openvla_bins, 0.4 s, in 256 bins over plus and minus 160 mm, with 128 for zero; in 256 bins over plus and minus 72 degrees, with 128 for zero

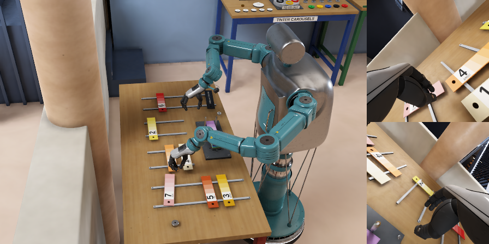R 47 -77 2091, -2 79 61, -99 7 -13, 51, tips 15 14 124, 21 79 125, 4 80 126. L -22 203 1797, -3 79 61, 99 -6 13, 5, tips 15 -37 125, 21 -55 126, 4 -58 126. Base. Camera 1333, 2 -79 -61

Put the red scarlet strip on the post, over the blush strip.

89 114 172 128 128 128 135 128 128 128 128 128 128 128 128 128 109 165 104 128 134 133 133 128 141 128 128 116 128 128 115 128 128 128 128
